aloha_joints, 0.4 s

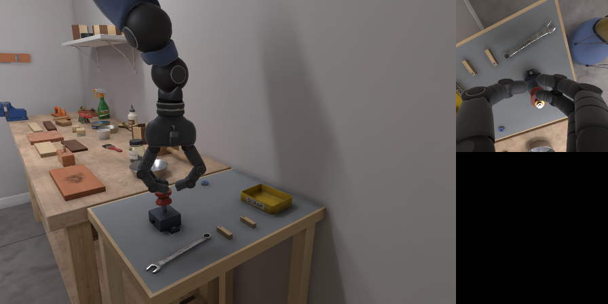R joints 147 3 130 126 27 29 27, 499 -583 122, -2 3 -100, -49 87 3, 14, tips 0 -19 159, 15 17 160, -15 17 161. Torso joints 612. Base. Camera -61 -886 405, 92 27 -29, 29 -96 1
[2.572, 0.054, 2.262, 2.199, 0.463, 0.499, 0.476, 0.09, 0.000, -0.019, 0.159, 0.015, 0.017, 0.160, -0.015, 0.017, 0.161, 0.612, 0.000, 0.000, 0.000]

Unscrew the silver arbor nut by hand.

[2.635, 0.060, 2.348, 2.203, 0.372, 0.508, 1.235, 0.09, 0.000, -0.019, 0.159, 0.015, 0.018, 0.161, -0.015, 0.018, 0.161, 0.612, 0.000, 0.000, 0.000]
